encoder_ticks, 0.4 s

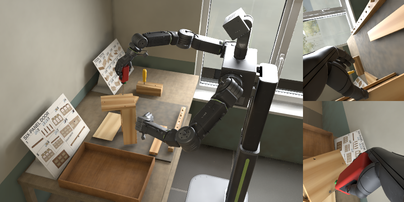R joints 100 -1 -88 48 94 -60 -2, 643 99 1258, 5 -2 -100, 64 77 2, 35, tips 7 15 103, 18 62 105, 3 64 105, -12 65 102, -24 65 92. L joints 40 54 -59 89 124 -50 -151, 516 165 1001, 66 -50 -57, 63 77 6, 65, tips 12 0 105, 17 -78 105, 3 -78 105, -11 -78 102, -23 -79 90. Torso joints 874. Base. Camera 96 1470 2134, 22 -78 -58, -96 -28 2
3188,2040,1041,2589,3122,1367,2029,35,7,15,103,18,62,105,3,64,105,-12,65,102,-24,65,92,2507,2657,1373,3060,3462,1482,334,65,12,0,105,17,-78,105,3,-78,105,-11,-78,102,-23,-79,90,874,0,0,2048

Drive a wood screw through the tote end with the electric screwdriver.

3166,2040,1047,2578,3132,1377,2016,20,19,63,78,17,41,98,4,47,99,-11,58,101,-23,65,92,2509,2654,1373,3053,3463,1478,334,65,12,-1,105,17,-78,105,4,-78,105,-10,-79,102,-23,-79,90,873,0,0,2048
